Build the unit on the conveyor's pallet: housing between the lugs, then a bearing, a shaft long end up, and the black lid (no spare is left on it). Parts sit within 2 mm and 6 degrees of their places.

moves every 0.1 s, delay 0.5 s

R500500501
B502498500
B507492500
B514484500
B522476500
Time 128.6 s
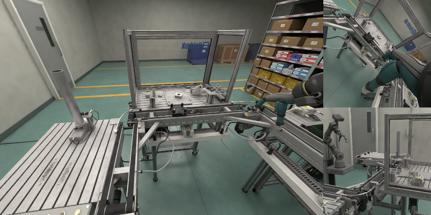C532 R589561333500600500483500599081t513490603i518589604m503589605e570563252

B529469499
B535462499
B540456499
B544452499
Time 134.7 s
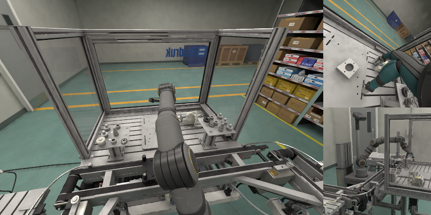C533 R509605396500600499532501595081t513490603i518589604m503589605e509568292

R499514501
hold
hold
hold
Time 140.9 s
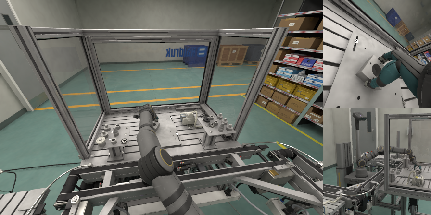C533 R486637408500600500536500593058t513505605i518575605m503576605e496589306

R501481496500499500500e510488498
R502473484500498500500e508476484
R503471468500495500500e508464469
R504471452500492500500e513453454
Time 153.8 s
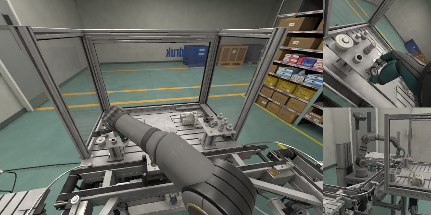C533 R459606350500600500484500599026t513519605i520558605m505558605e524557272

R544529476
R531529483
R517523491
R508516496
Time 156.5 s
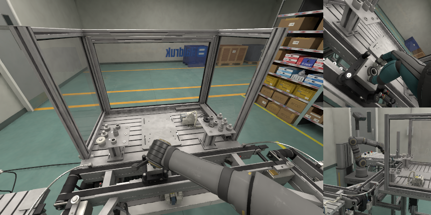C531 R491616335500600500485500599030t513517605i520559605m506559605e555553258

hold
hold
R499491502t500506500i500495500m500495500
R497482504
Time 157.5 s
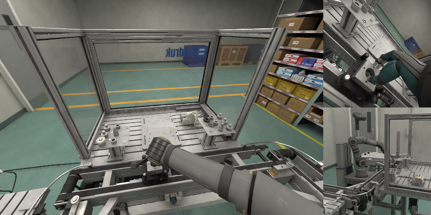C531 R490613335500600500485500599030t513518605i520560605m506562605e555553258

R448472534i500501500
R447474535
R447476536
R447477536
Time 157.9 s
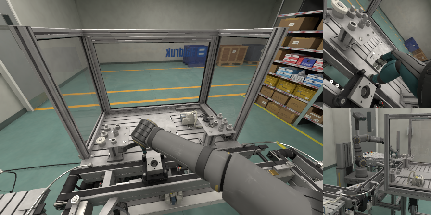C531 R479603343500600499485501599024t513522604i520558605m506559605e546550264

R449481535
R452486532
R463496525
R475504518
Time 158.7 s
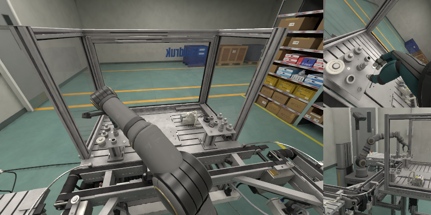C533 R447594361501600499485501599025t513521604i520558605m506558605e510563280

hold
hold
R501504500
R501509500
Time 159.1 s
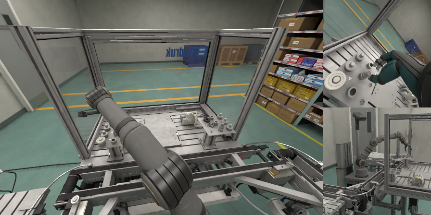C533 R442597364500600499485501599025t513521604i520558605m506558605e503568285

R501514500
R501515500
R501513500
R501510500
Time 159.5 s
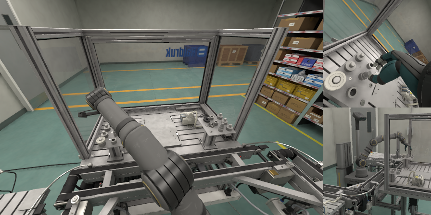C533 R442597364500600500485500599025t513521604i520558605m506558605e503568285

hold
hold
hold
hold
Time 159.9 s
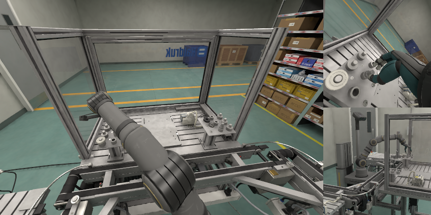C533 R442601364500600500485500599025t513521604i520558605m506558605e504567284

Rt500504500i500496500m500495500
hold
Rt500504500i500496500m500495500
Rt500503500i500496500m500495500
Rt500503500i500496500m500495500
Rt499503500i500495500m500495500
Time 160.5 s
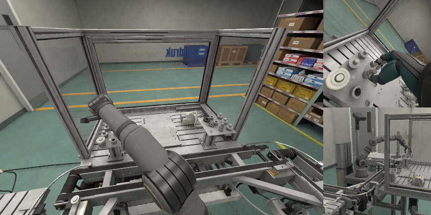C533 R442603364500600500485500599025t513521604i520558605m506558605e504567284

Rt499503500i500495500m500495500
Rt500499500i500495500m500499500
Ri500495500m500500499
Rt500499500i500495500
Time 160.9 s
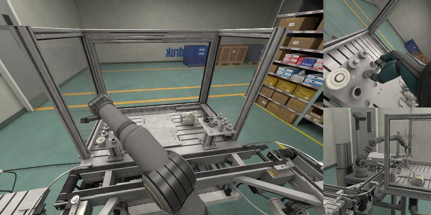C533 R442603364500600500485500599015t513525604i520554605m506552605e504567284

Rt500502500i500499500m500498500
Rt500507499i499499499m500496499
hold
Ri499498499m499496498
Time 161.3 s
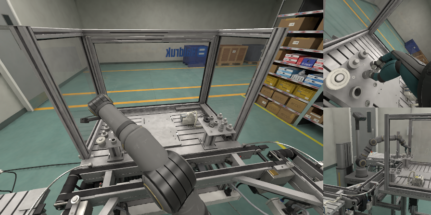C533 R442603364500600500485500599009t513526605i520548605m506549606e504567284

hold
R502495501
R502490500m500496499
R502483500
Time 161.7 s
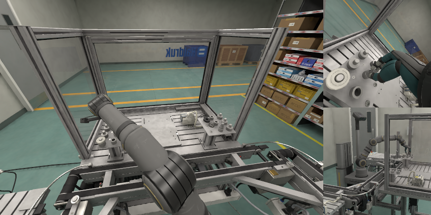C533 R442603364500600500485500599008t513526605i520545606m506548606e504567284

R505479498
R514481492499500500500
R527487485497499499500
R540496476496499499500
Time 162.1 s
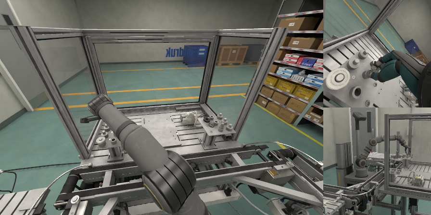C533 R442603364500600500485500599007t513527605i520545605m505548605e504567284

R550504471494500499500
R556510467493500499500
R558514466492500499500t500507498
R558517466492500499500t500508498i500497499
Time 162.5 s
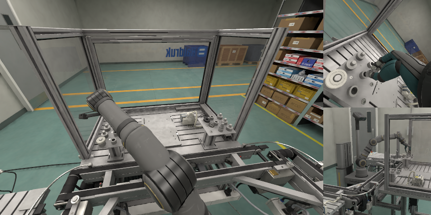C533 R443597363500600500485500599007t513527605i520545605m505548606e505566284

R557519466493500498500m500495498
R556522466493500498500
R555524467493500498500e551500477
R552526469494500498500
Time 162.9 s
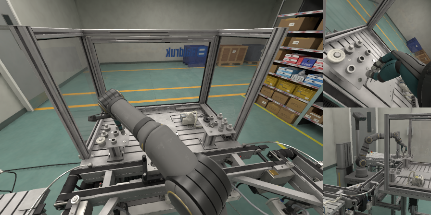C533 R457597355500600495485505599007t513527605i520545605m505548606e518559276

R546528473495500499500
R533528481
R520526489
R509519495
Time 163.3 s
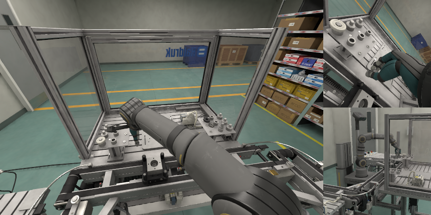C533 R475603343502599488484513598006t513527605i520545605m506548606e535556267

R503512499t499505498i499499499m500496498
R501506500
Ri500499500
Ri500499500
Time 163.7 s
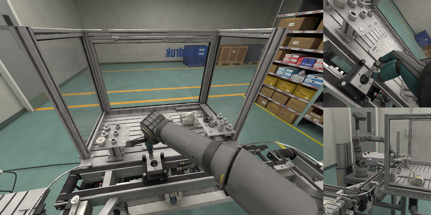C531 R489606337502598482485518597006t513527605i520545605m506548606e548551263

hold
hold
R500503502
R500506502499500500500
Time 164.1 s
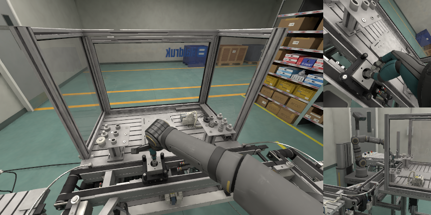C531 R491611336503598482485519597007t513527604i520545605m506548606e549551262

R500508502
R500508502
R500506502
R500503503
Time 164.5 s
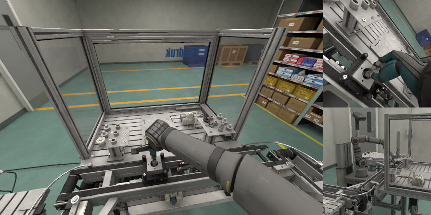C531 R491611336503598482485519597007t512527604i520545605m506548606e549551262

R500501503
R500500503501500500500
R501501501503500500500t501506499
R501501498507500501500
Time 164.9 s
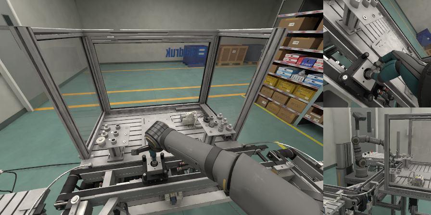C531 R491613336503598481485519597007t512527604i520545605m506548606e548551263

R501502496510500502500
R501502495512500502500
R501504494512500502500
R501504494510500502500
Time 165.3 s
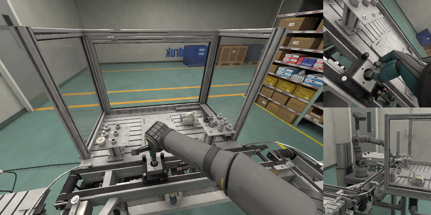C531 R491614337503598481485519597007t513527604i520545605m506548606e548551263

R500503496507499501500
hold
hold
hold
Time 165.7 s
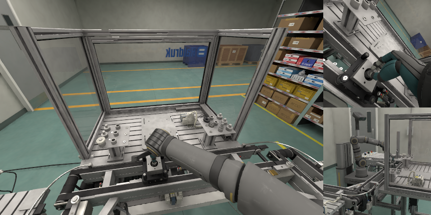C531 R491615336501600492485509598007t513527605i520545605m506548606e551552260

hold
Rt500503499i500499500m500498499
Rt500501500i500499500m500499500
Rt500499500i500501500m500501500
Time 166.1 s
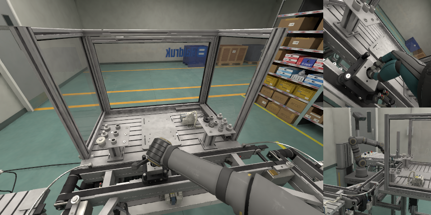C531 R491616335500600499484501599007t513527605i520545605m506548606e553553257

Rt500498500i500502500m500502500
Rt500498500i500503500m500502500
Rt500497500i500503500m500503500
Rt500495500i500509500m500507499
Rt500497500
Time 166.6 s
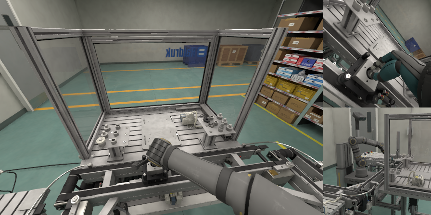C531 R491616335500600500484500599008t513526605i520545605m506549606e553553257

Rt500499500
Rm499501500
hold
hold
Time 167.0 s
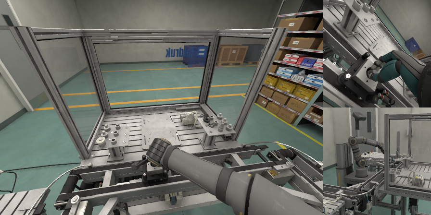C531 R491616335500600500484500599014t513524605i520549605m506552606e553553257

R501491501500501500500t500496500i500505500m500504500
R503483502t500490500i500511500m500510500
R510476508t500488500i500512500m500512500
R520476516500501500500
R533478527500503500500e507503501
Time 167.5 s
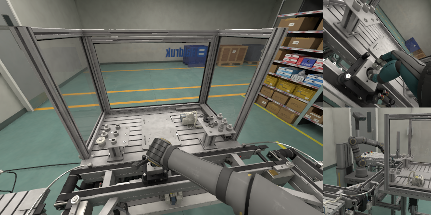C531 R491616335500600500484501599022t513522605i520556605m505557605e553553257

R544480536500505500500e505502503
R550483541500507500500e502500505
R553485543500508500500
R554487543501509500500
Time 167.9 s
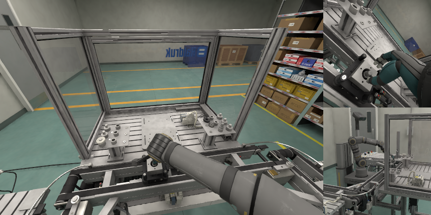C531 R492611336500600500485500599043t513512605i520567605m505567605e554553256

R555488544501509500500
R555488544501509499500
R555489544500508499500
R555491544500508499500e482494524
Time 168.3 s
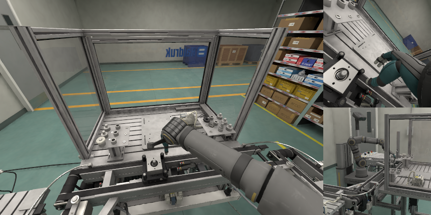C531 R505604347500600499490501600047t513509605i520569605m505570605e556554257

R554492544501508500500e478494528
R550494541501508500500e471494530
R545495537501507500500e454495532
R542493534501507499500e432500539
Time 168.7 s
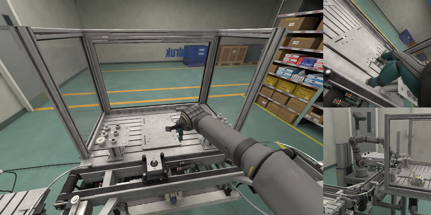C531 R523600360500600499500501600048t513509605i520569605m505570605e553552260

R544492536502507499500e428509551
R548493540502507498500
R550499543
R548505541
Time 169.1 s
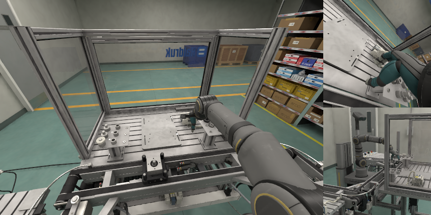C533 R540605371499600499508501600048t513509605i520569605m505570605e547557265

R538510532
R526513522501500501500
R514511512
R506508505
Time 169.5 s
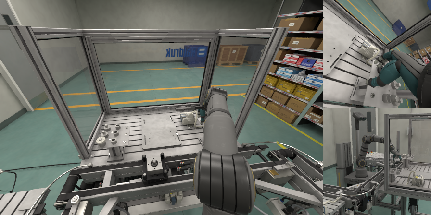C531 R554595385500600500516500599048t513509605i520569605m505570605e526552283

hold
hold
R500500500
hold
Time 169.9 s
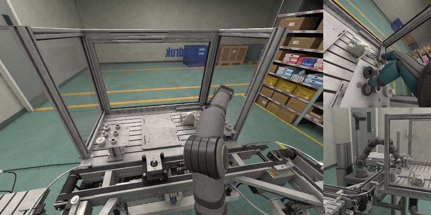C533 R566605392500600500517500599048t513509605i520569605m505570605e526565297

hold
R500503500501503505500
R499506499503506510500
R499510499503507512500
R499511499503506510500
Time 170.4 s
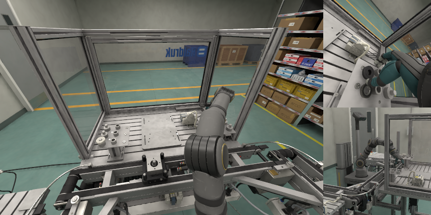C533 R567606392500600500517500599048t513509605i520569605m505570605e527566298

R500510500
R500508500501502503500
hold
hold
hold
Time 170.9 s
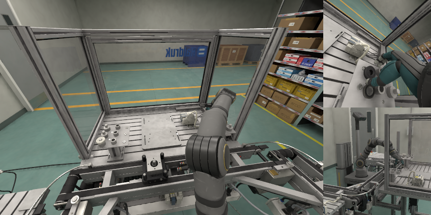C533 R566608392492600503521499598048t513509605i520569605m505570605e528565297

hold
hold
Rt500504500i500497500m500497500
Rt500506500i500495500m500495500
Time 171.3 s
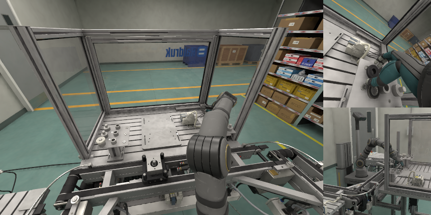C533 R566611392487599504524499597048t513509605i520569605m505570605e528565297

Ri500495500m500495500
Rt500505500i500495500m500495500
Rt500505500i500495500m500495500
Ri500494500m500495500
Rt500502499i499499499m500499499
Rt500507499i499498500m500498499
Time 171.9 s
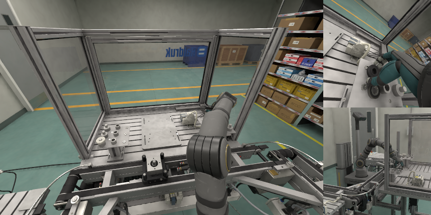C533 R566611392487599504524499597040t513513605i520566605m505566605e528565297

Rt501510498i499497499m500497499
hold
Ri500495499m500495499
Rt500508499
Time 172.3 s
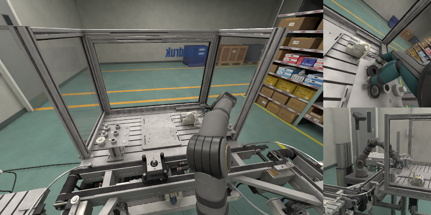C533 R566611392487599505524499597034t513515605i521561606m505562606e528565297

hold
R500496500
R500490500
R497484498
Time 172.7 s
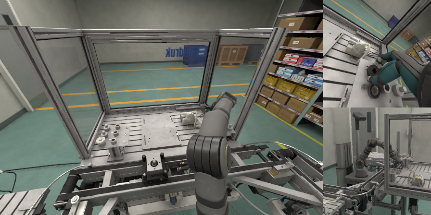C533 R566611392487599504524499597033t513517604i520562605m505563605e528565297

R492480493
R480481484500498500500
R467485473500496499500
R456490464500493499500
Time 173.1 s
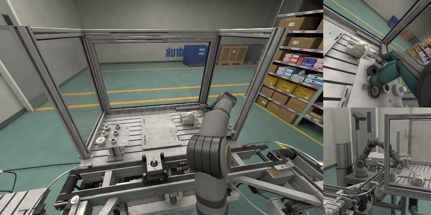C533 R566611392487599504524499597033t513516605i521561605m505562605e528565297

R452496460499492499500
R450502458498491499500
R449505458498490499500
R447505458499489499500
